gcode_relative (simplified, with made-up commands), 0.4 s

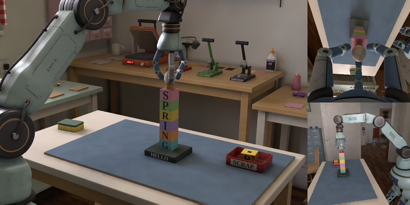R 562 -138 292, 0 1 -100, -89 45 1, 46, tips 0 -31 146, 27 15 146, -27 15 146. Base. Camera -663 -801 586, 83 49 -27, 51 -86 1

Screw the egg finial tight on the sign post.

G91 G1 X0.0 Y0.0 Z0.0 A0.0 B0.0 C0.0 S34.1
M100 (thumb) 0.0 1.3 0.0
M100 (index) -3.9 -1.5 -1.1
M100 (middle) 4.1 -2.0 -0.9
